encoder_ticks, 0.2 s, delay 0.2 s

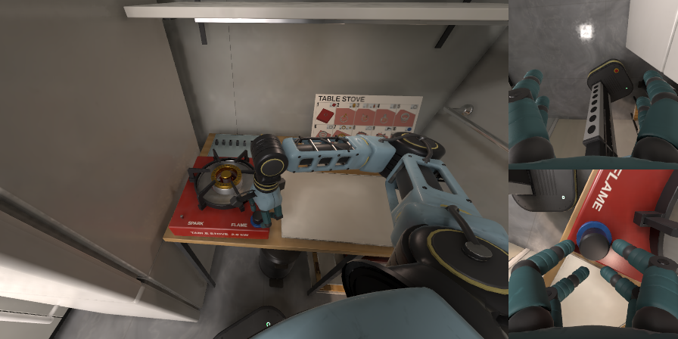R joints 75 60 -77 134 84 -95 72, 345 -176 951, 0 0 -100, 100 2 0, 42, tips 19 -28 130, 19 30 131, -19 17 129, -19 -13 129. L joints 77 141 -47 133 -61 110 -34, 156 460 1133, -5 7 -100, 83 -55 -8, 112, tips 19 66 131, 19 -66 131, -19 -66 131, -19 66 131. Torso joints 696. Base. Head -26 45. Camera 124 -35 1398, 63 -31 -71, -44 -90 0
2896,2725,1174,3571,3006,964,2869,42,19,-28,130,19,30,131,-19,17,129,-19,-13,129,2921,3658,1519,3561,1349,3294,1658,112,19,66,131,19,-66,131,-19,-66,131,-19,66,131,696,0,0,2048,1749,2565

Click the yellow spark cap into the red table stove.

2896,2725,1174,3571,3006,964,2869,40,19,-28,131,19,28,131,-19,29,131,-19,-27,131,2921,3658,1519,3561,1349,3294,1658,112,19,66,131,19,-66,131,-19,-66,131,-19,66,131,696,0,0,2048,1749,2565
